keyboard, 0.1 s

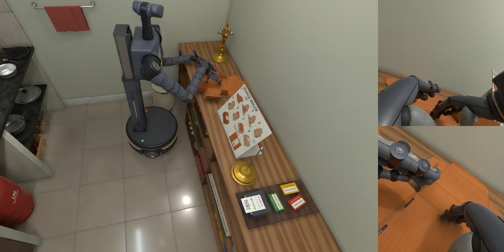R 285 1170 1350, -1 100 6, 100 0 6, 92, tips 15 -3 124, 21 101 125, 4 108 123, -13 111 119, -28 106 101. L 245 1099 1426, 12 19 -97, -95 31 -6, 96, tips 20 13 123, 21 -105 125, 4 -105 125, -12 -106 121, -28 -103 103. Base. Camera 1186, 6 80 60, 100 -7 0

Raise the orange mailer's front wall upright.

R> d1 r2 z4 thumb 0 -2 0 index -1 1 0 L> d4 x11
